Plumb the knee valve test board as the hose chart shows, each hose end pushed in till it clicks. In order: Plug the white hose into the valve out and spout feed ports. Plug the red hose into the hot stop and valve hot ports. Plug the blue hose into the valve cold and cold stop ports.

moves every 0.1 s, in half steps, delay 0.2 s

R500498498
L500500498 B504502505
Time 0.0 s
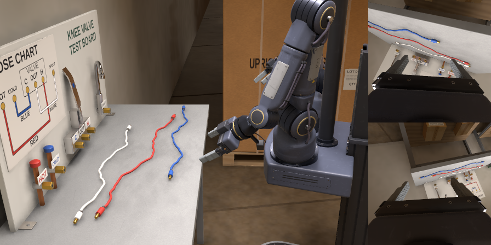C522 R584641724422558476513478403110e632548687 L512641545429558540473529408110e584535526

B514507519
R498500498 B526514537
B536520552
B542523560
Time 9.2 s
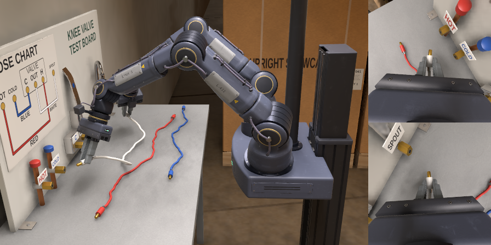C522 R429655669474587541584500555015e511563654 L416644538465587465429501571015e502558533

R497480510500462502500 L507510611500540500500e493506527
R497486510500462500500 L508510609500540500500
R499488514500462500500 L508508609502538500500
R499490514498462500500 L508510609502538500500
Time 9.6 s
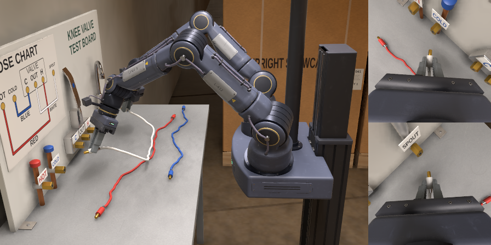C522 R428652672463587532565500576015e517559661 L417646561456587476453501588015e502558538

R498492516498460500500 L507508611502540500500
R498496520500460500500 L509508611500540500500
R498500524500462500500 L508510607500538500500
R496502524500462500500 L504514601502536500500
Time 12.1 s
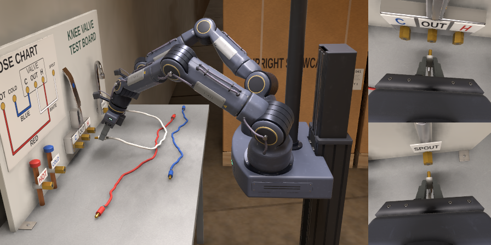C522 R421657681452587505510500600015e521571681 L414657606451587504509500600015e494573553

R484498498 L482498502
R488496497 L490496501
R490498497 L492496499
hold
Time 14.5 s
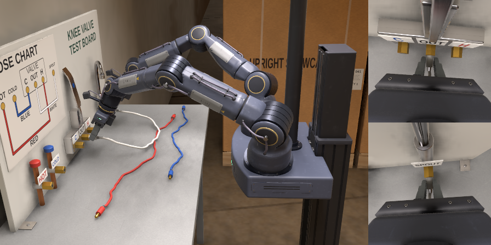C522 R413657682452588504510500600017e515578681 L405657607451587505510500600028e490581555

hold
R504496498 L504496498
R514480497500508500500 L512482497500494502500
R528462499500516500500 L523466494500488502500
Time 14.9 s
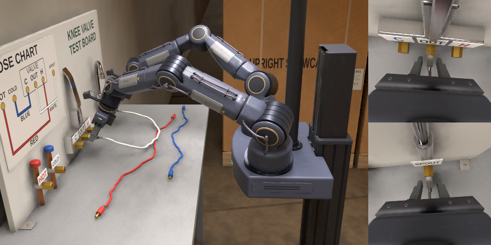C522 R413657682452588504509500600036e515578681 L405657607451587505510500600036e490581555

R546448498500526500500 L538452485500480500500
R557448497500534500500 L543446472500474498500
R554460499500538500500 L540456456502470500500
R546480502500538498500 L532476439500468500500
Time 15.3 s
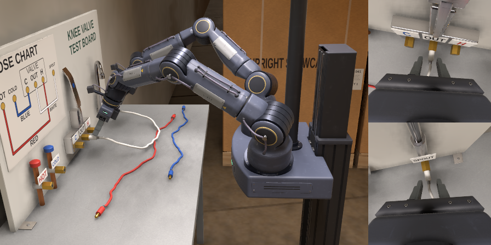C522 R422648682454588512527501596036e522566677 L412648605451587498496500600036e495572555

R544494504500538498500 L523494424500466498500
R544500502500538500500 L520504418500466498500e509478471
R546502502500538500500 L519506411500468500500
R548502503500538498500 L518506411500468500500
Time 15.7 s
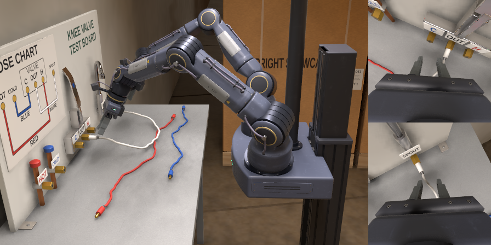C522 R431646683459588524552501585036e525558670 L417646590453587487473500596036e499564550

R550504503500538498500 L518506411500466498500
R550504503500538500500e507488487 L520506414500466498500
R550504503498538500500e507490489 L520504412500468500500
R550504505498538498500 L520506412500468500500
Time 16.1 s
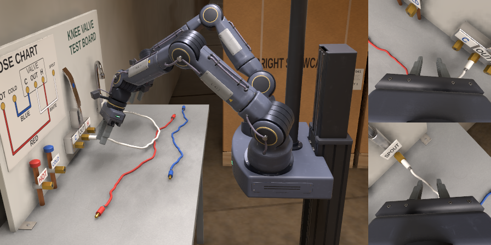C522 R439647684467588533571500570036e526555666 L420647574457587477453500588036e501561546

R548504503500536498500 L520506414500468500500
R548506503500536500500 L520506416500466500500
R550506503500538500500 L520506414500466498500
R550504501500538500500 L520506416500468498500
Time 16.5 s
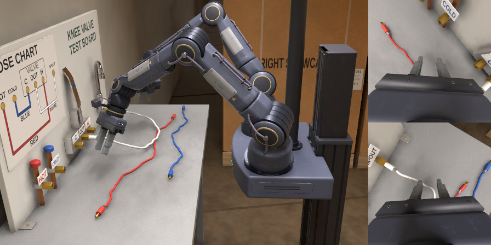C522 R450648685477589541588501548036e528552664 L424649556463587468433499575036e503557540

R550504501500538498500 L520506416500468500500
R550504503500538498500 L522506416500468500500e499498472
R550506501498536500500 L522506416500468500500e497502470
R552506501498538500500 L520506414500468498500
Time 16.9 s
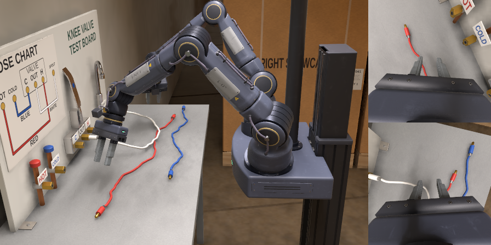C522 R461649686491589545598500519036e529550660 L429650536474588460416499554036e505556534

R552508501500538500500 L520508420500470498500
R550510503500536498500 L517512429500472500500
R544516504500530498500 L513520443500480500500
R540522506500522500500 L508524457500488500500
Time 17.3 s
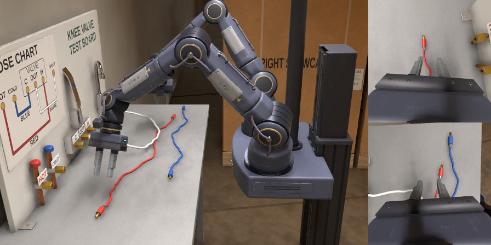C522 R471651686504589545600500491036e530549659 L433653519484588456406500534036e504556528

R534526505500514500500 L507524471500494500500
R527528507498510500500 L504520478
R518522506 L503514486500498500500
R508510505 L501508494
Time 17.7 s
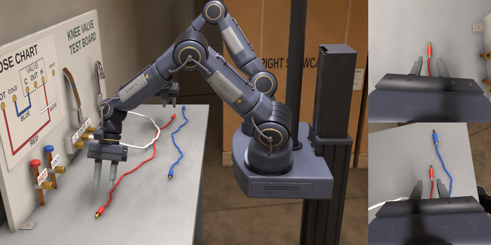C522 R478657688510589544598500479036e529550660 L434658512487588455404500528036e503558526

hold
R502500500
hold
hold
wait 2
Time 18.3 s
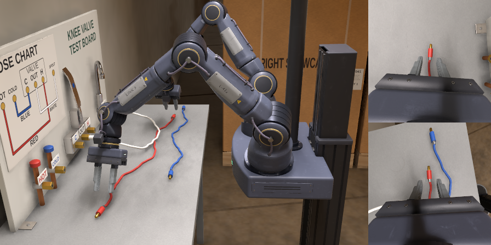C522 R479659688510589544598500478036e529550660 L433659511487588455404500528036e502559526

R502500500 L502500502
hold
R502500500
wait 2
R503518508 L499518490500498500500
R504538518502502500500e477522514 L496538482
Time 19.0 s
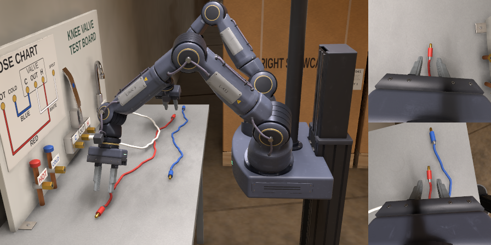C522 R479659688510589544598500478036e528550660 L433659512487588455404500528036e502559526

R506548525e470528515 L492548477500498500500
R506546523500502500500 L492544477500498502500
R508540521 L496538480
R507530515 L498530484500498500500
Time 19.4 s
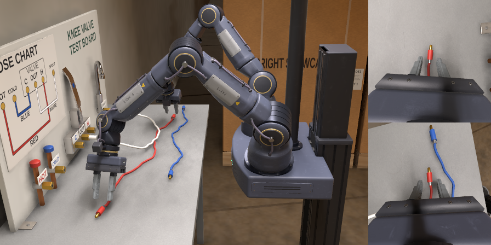C522 R480667692511589545597500477036e523555662 L432667508488588454403500526036e497564526

R503516508 L499516490
R502504502
hold
R502498500500500502464 L502498498500500500464
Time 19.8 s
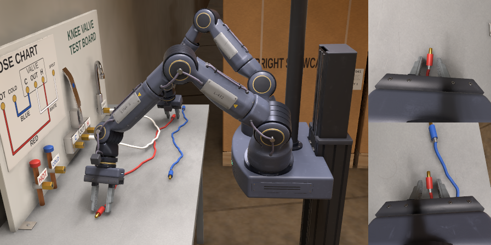C522 R480673695511589544597500477036e521557663 L431673505488588454403500525036e495567526

hold
hold
hold
hold
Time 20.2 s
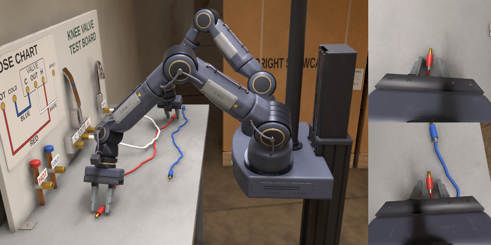C522 R480672695510589544597500477036e521557663 L431672505489588454403500525036e495567526

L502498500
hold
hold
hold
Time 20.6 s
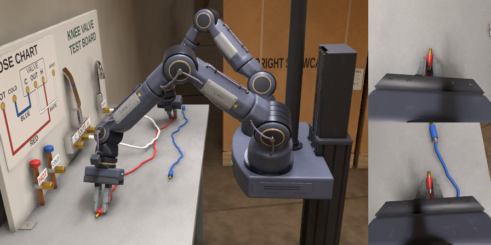C522 R480672695510589544597500477015e521557663 L431672505489588454403500525015e495567526

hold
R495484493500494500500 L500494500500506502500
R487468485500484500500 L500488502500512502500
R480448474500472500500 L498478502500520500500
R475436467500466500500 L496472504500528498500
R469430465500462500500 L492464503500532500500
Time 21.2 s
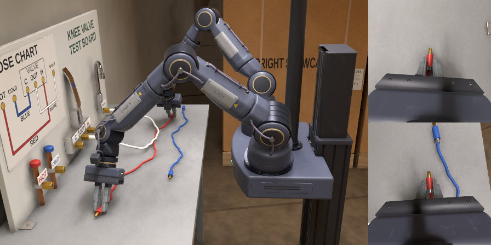C522 R478668693507589545599500485016e525554662 L431671505485588455405500531015e497565525

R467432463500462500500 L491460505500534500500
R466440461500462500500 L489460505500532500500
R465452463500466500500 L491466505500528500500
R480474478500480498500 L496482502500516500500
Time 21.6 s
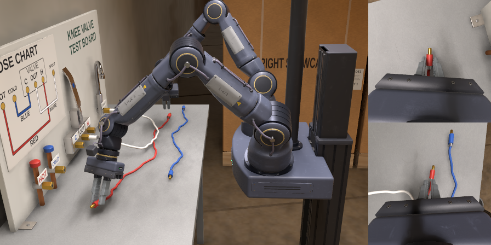C522 R473656687496589545600500509000e531549661 L429665506477588459413500549018e501560522

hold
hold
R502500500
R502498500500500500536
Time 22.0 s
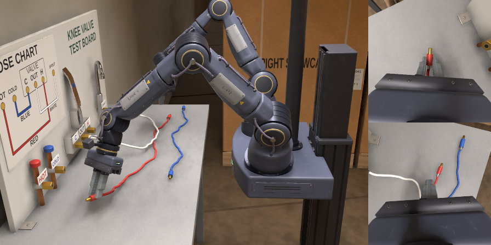C522 R468649681490589544597499525000e534547660 L428660507472588462420501560015e504558520

hold
hold
hold
hold
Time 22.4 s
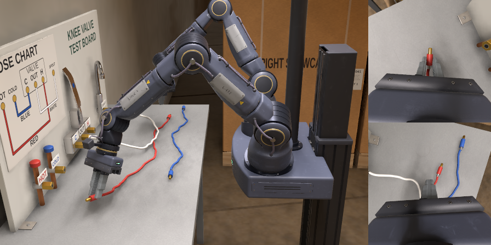C522 R468650682490589544597499525004e534547660 L428660507472588462420500560015e504558520

hold
R504500500
R508508505500508500500
R511518513500518500500
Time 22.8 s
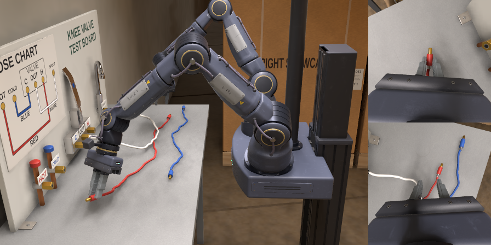C522 R468650682490589544597499524036e534547660 L428660507472588462420500560015e504558520

R514532521500528502500
R520540526500534502500
R521542528500538500500
R519542528502538500500
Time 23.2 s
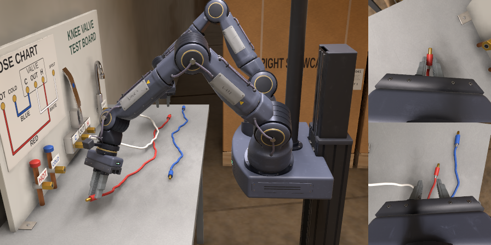C522 R471656686497589545600500506036e529550660 L428661507472588462420500560015e504558520

R516538526502530500500
R514534521500520500500
R510532519
R506534517500502502500
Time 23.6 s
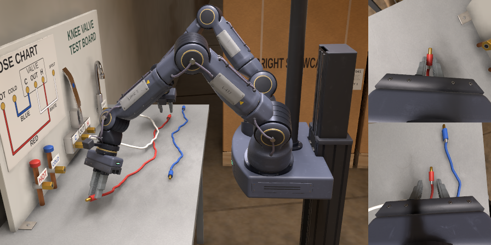C522 R474664691508589545599500484036e523555661 L428661507472588462420500560015e504558520

R506534517
R505530515
R503518510
R502506504
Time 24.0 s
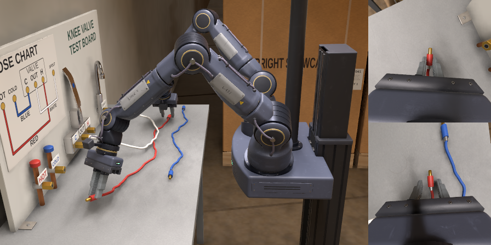C522 R475672695508589545599500483036e519558662 L428660507472588462420500560015e504558520

hold
R502498498500500500464
hold
hold
hold
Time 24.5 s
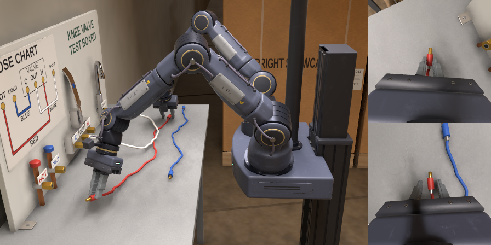C522 R475672695508589545599500483036e519559662 L428660507472588462420500560015e504558520

hold
hold
hold
hold
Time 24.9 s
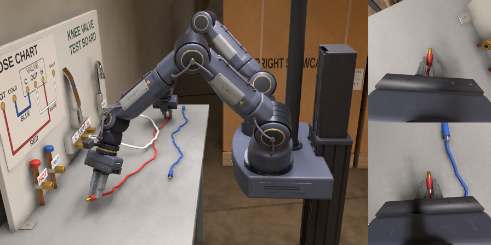C522 R475672695508589545599500483015e519559662 L428660507472588462420500560015e504558520

R497484494500492500500 L500498500500504500500
R489468485500484500500 L498496502500508500500
R482450476500476500500 L494492503500514500500
R477438470500468500500 L491492505500518500500
R471432465500464500500 L489492507500522500500
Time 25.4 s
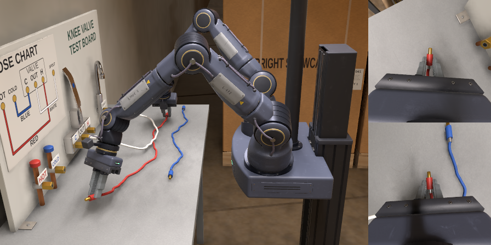C522 R472667693503589545600500493015e522555661 L427660507470588463424501565015e504558519

R470432461500462500500 L487490509502524500500
R470442459500462500500 L485488509502526500500
R466448455500462500500e526486502 L485488509500526500500
R463460450498462500500 L487490507500526500500
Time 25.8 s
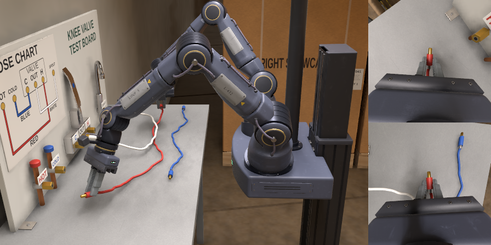C522 R466653685491589545598500521015e530549660 L423658509464588470436500577015e505557516

R459470450498462500500 L487490509500526500500
R455478441500462500500 L485488509500526500500
R454488437500462500500 L485488511502526500500
R452498435500462500500 L487488509502526500500
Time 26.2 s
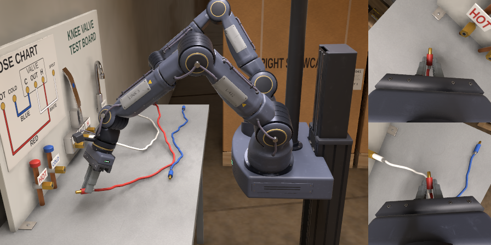C522 R458647675480589541590500544015e533548660 L421657510460588476450501586015e506557513

R450502433498462502500 L487488509500526500500
R448506431498462502500 L487488509500526500500
R448506431500462500500 L487488509500526500500
R451506429500462500500 L485488511502528500500
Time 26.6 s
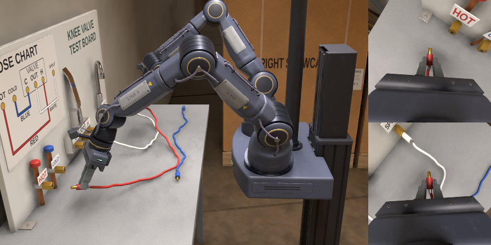C522 R447647661470589534574500567015e529549658 L417654512456588484467501594015e507558509

R451506429500462500500 L485490511502528500500
R450506433498462502500 L487494509500526500500
R450506433498462502500 L489494509500526502500
R452506433500464500500 L491496509500524500500
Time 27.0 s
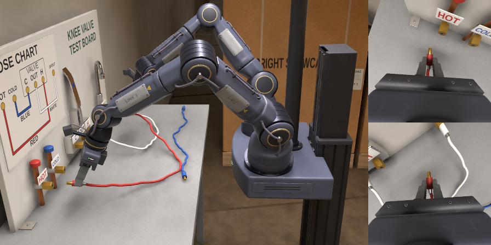C522 R436648646462589524553499585015e522553655 L414652514454589494486500599015e507560503

R452506431500464500500 L489498507500522500500
R454510435500464500500e460538498 L485508507500518500500
R457516446498468502500 L481516506500512500500
R462526460498474502500 L481518506500508500500
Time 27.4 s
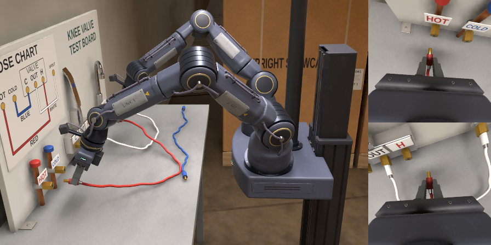C522 R424650630457590512525499597015e513561653 L410653516453588502505500600015e506565498

R468532477500480502500 L485516505500506500500
R479524490500488500500 L490510503
R486512497 L492506503
R494502501
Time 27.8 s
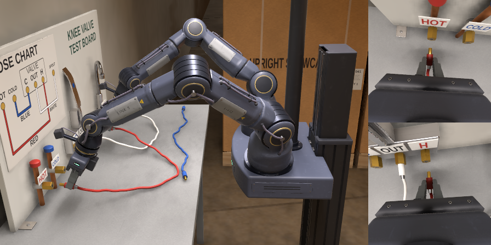C522 R417656624456589505510500599015e506568653 L407657517454589504509500600015e502569498

hold
hold
R502498500
hold
hold
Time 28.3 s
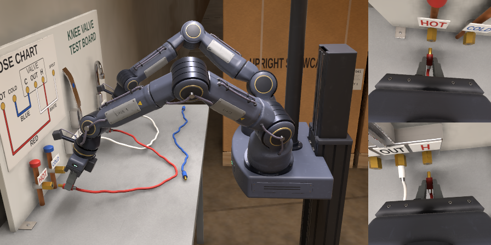C522 R416657624455589504510500600015e505569653 L406657517454589504509500600015e502570498

hold
hold
R504498502 L502496502
hold
hold
R502498502
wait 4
L504498500499500494500
L506498501499500488500
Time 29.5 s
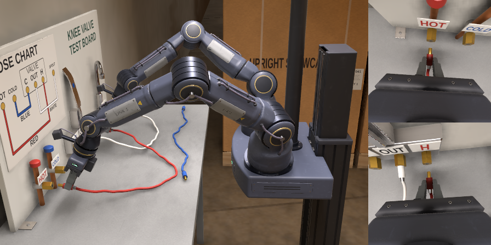C522 R416657624455589504510500600015e506569653 L406657517454589504509500600015e502570498

L508498501498500480500
L510498499496500476500
L510500501498500478500
L506498501499500486500
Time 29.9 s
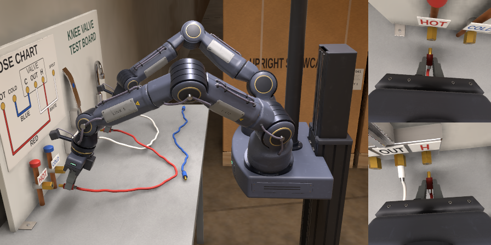C522 R416657624455589504510500600015e506569653 L407657517464593503509500600015e499573500

hold
L504496502498500498500
hold
L502498500
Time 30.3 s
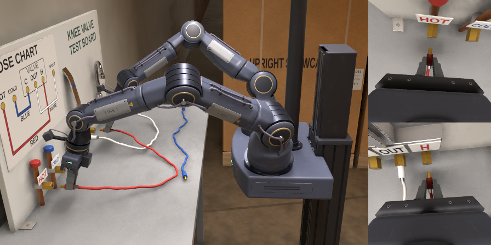C522 R416657624455589504510500600015e506569653 L408657517472596503509500600015e497574501

hold
hold
R490498499
R478498500500498500500
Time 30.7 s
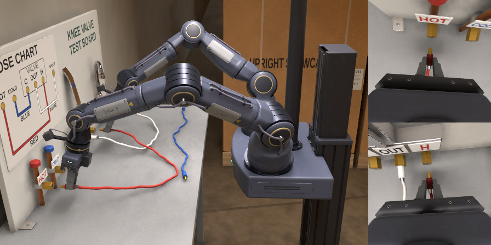C522 R416657624455589504510500600015e506569653 L408657517473596502509500600015e497574501

R478500500
R484500502
R490498503
R492498503
